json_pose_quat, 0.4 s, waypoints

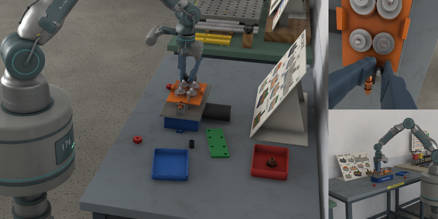R 484 350 113, -1 0 -100, -99 11 1, 16. Base. Camera 867 -1450 941, -22 86 -46, 97 25 2
{"arm": {"position": [0.484, 0.350, 0.113], "rotation": [0.005, 0.666, -0.746, -0.003], "gripper": 0.016}, "base": [0.000, 0.000, 0.000]}

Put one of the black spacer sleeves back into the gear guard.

{"arm": {"position": [0.489, 0.354, 0.111], "rotation": [0.004, 0.666, -0.746, -0.003], "gripper": 0.000}}
